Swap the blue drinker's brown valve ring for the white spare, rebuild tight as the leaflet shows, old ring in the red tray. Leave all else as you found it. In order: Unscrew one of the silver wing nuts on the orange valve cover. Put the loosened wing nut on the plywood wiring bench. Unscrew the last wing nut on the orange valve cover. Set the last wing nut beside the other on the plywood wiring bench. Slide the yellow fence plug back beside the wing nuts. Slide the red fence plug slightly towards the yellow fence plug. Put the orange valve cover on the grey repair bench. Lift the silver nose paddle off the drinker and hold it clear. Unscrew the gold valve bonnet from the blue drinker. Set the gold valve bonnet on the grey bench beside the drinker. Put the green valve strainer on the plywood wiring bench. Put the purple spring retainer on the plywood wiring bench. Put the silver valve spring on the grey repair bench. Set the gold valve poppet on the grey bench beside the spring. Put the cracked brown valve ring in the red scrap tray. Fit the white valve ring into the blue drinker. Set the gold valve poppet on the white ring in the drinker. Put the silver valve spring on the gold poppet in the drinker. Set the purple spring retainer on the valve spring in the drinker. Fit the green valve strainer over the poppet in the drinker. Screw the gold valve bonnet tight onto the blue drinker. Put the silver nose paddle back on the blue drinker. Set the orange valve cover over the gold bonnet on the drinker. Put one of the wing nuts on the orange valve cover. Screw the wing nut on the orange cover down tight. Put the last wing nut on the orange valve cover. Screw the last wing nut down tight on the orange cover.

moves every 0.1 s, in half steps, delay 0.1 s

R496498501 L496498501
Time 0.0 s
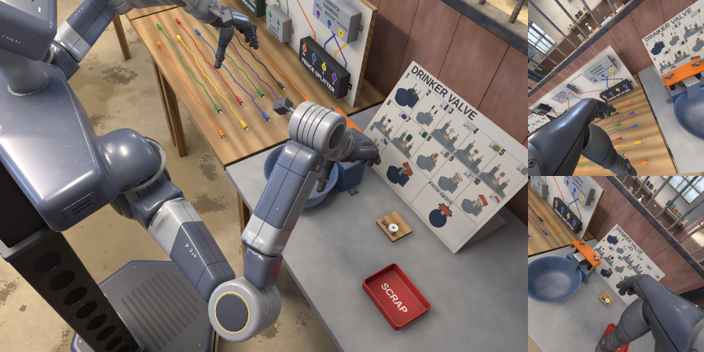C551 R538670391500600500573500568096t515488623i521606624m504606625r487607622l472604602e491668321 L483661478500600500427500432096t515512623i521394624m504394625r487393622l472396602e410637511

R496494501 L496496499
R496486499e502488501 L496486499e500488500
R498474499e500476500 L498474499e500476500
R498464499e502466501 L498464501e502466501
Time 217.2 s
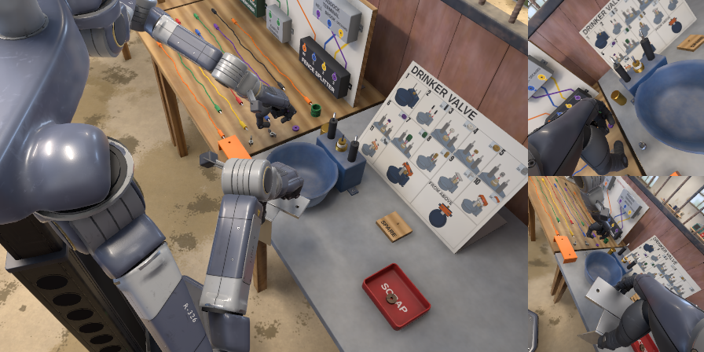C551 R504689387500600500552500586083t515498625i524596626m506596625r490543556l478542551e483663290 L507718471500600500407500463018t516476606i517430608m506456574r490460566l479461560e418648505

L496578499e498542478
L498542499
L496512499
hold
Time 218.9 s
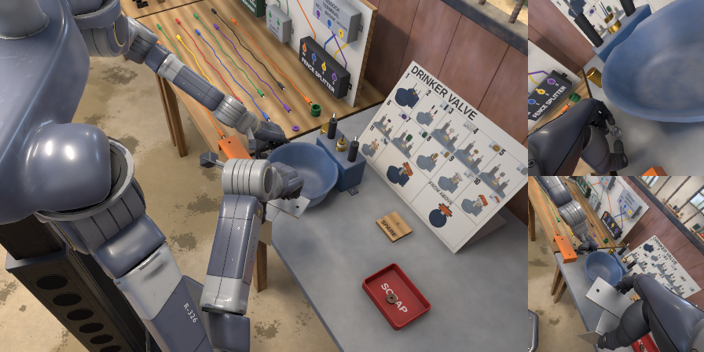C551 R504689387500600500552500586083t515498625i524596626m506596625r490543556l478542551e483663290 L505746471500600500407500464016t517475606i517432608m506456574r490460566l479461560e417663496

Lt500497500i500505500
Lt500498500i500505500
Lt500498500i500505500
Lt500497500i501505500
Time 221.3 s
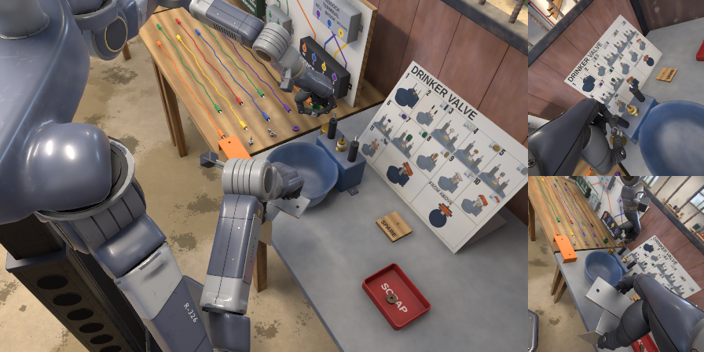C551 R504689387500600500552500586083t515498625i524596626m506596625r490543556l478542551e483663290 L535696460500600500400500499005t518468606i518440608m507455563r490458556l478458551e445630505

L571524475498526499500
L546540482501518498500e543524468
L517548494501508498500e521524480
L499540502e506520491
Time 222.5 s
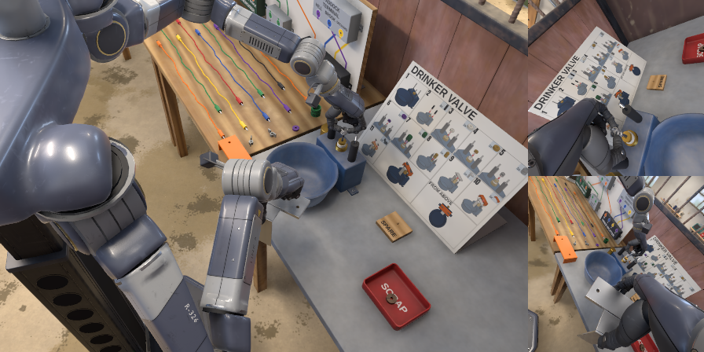C551 R504689387500600500552500586083t515498625i524596626m506596625r490543556l478542551e483664290 L552706455500600500402500520005t518468606i518440608m507455563r490458556l478458551e460635496

L497510501
L496514500
L498516499
L498516499
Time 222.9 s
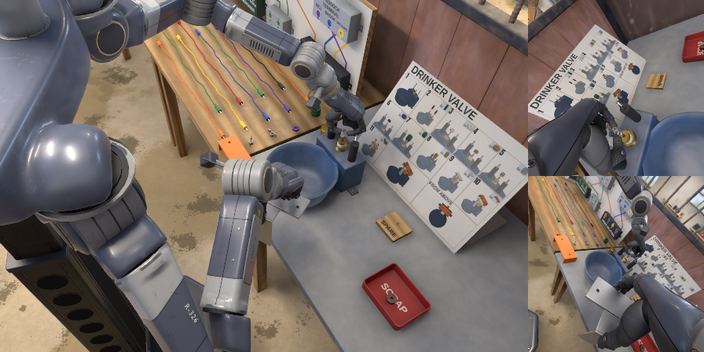C551 R504689387500600500552500586083t515498625i524596626m506596625r490543556l478542551e483664290 L552709455500600500402500520005t518468606i518440608m507455563r490458556l478458551e460637496

L498514499
L498512499
L496508499
L496502499
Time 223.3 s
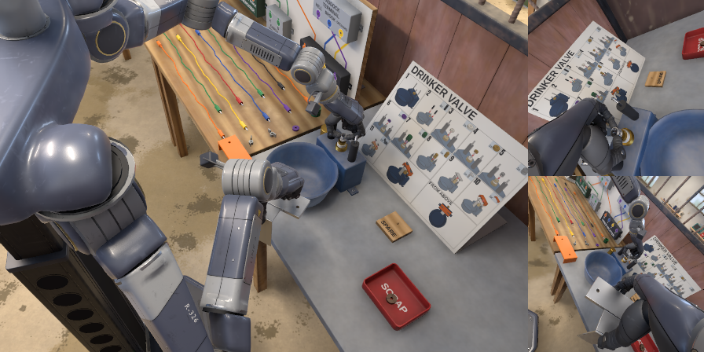C551 R504689387500600500552500586083t515498625i524596626m506596625r490543556l478542551e483664290 L553712455500600500402500520005t518468606i518440608m507455563r490458556l478458551e460639495

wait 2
Lt500498499i501504498
L498496499t499500500i500501500
Lt500502500i500499500
L498494499t500504501i500497500
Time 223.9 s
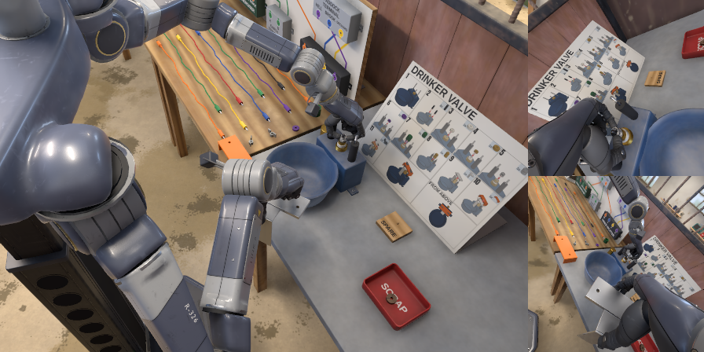C551 R504689387500600500552500586083t515498625i524596626m506596625r490543556l478542551e483664290 L553713455500600500402500520005t518468606i518440608m507455563r490458556l478458551e460639495

L496484499t500504500i499496499
L496468499t500508501i499491499m500501503r500501502l500501501
L497450501t499506500m500500506r501503503l501503503e503468508
L496440505m500500506r500501506l501502505
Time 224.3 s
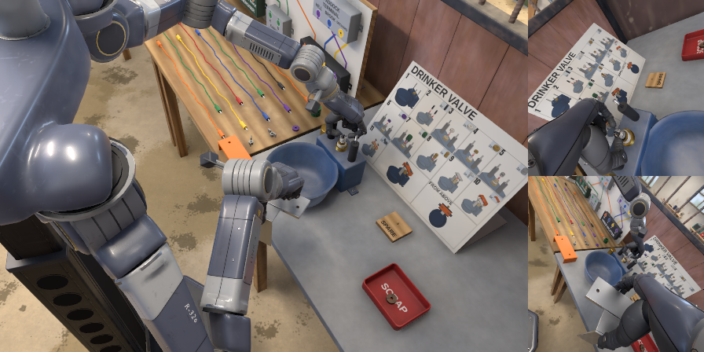C551 R504689387500600500552500586083t515498625i524596626m506596625r490543556l478542551e483664290 L552709455500600500402500520013t518473607i517435608m507456564r490458556l478459551e460638496

L483444526m500500506r500501504
L468454547t500500499m500501505r500500503
L455474570m500501504r500500502l500499503e443486535
L450492581r500500502e435498532
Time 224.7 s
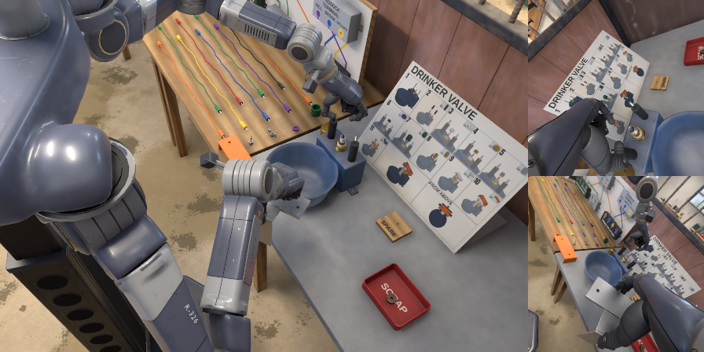C551 R504689387500600500552500586083t515498625i524596626m506596625r490543556l478542551e483663290 L549698460500600500402500520019t517477607i517430607m507456571r490460562l479461556e455631501

L447502584r500500502l500500503e433508527
L447506582m500500501r500500502e433508522
Ri499480501m500481499 L449512583r500500502e435512517
L451522579r500500502e442518511
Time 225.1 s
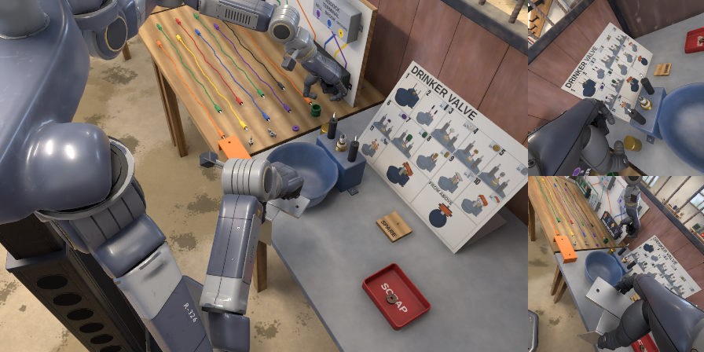C551 R504689387500600500552500586083t515498625i524596626m506596625r490543556l478542551e483663290 L538698479500600500402500520019t517477606i517430607m507457574r490460564l478460559e439631507

L454540572e449530503
L459558563e463540496
L468574547e478548489
L478586532e491552484
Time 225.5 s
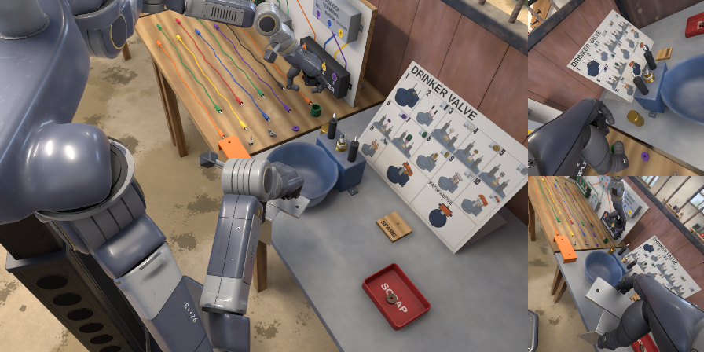C551 R504689387500600500552500586083t515498625i524596626m506596626r490543556l478542551e483663290 L528706495500600500402500520019t517477606i517430607m507457574r490460566l478461559e427637508

L488592514e505554478
L494592504e512554475
L496584499e517550474
L499568497
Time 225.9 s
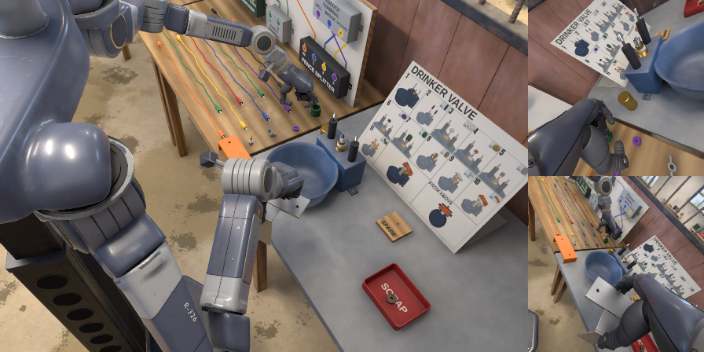C551 R504689387500600500552500586083t515498625i524596626m506596626r490543556l478542551e483663290 L525726500500600500402500520019t517477606i517430607m507457574r490460566l478461559e427649504

L498538499
hold
hold
hold
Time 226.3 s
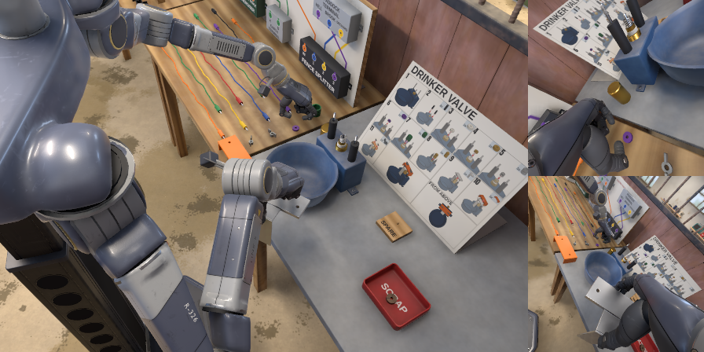C551 R504689387500600500552500586083t515498625i524596626m506596626r490543556l478542551e483663290 L525736500500600500402500520019t517477606i517430607m507457574r490460566l478461559e429655500

hold
hold
L498524499
L498548499
L496548499
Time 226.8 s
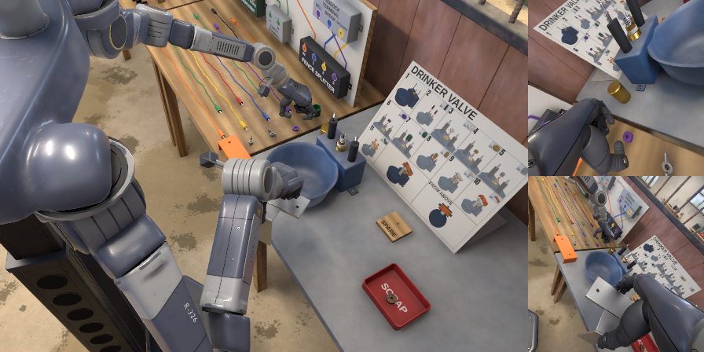C551 R504689387500600500552500586083t515498625i524596626m506596626r490543556l478542551e483663290 L525738500500600500402500520019t517477606i517430607m507457574r490460566l478461559e429656499

L498536499
L498524499
L497514497
L498506499
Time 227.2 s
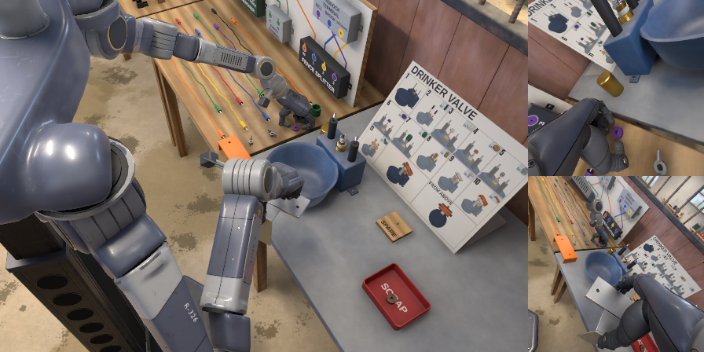C551 R504689387500600500552500586083t515498625i524596626m506596626r490543556l478542551e483663290 L525747500500600500402500520019t517477606i517430607m507457574r490460566l478461559e431662495

hold
hold
Li500499501
Lt500496500i500503501
Lt500495500i500504501
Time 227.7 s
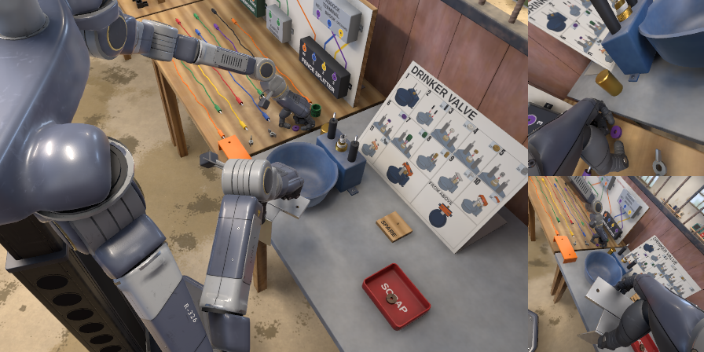C551 R504689387500600500552500586083t515498625i524596626m506596626r490543556l478542551e483663290 L525748500500600500402500520018t517477606i517430607m507457574r490460566l478461559e432663495

hold
Li500504500
L496500499t500498500i500504500
Li500504500
